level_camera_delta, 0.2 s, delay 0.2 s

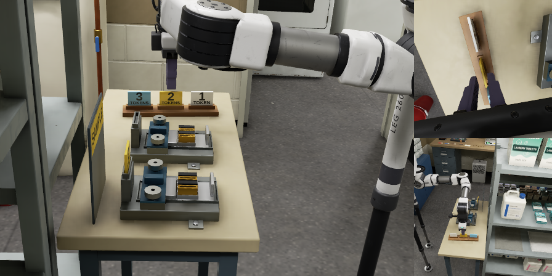R -61 434 1158, 0 100 0, 12 0 -99, 18. Base. Camera 511, 2 44 90, 100 -5 0

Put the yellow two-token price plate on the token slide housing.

R500521499501500500500 B500500500
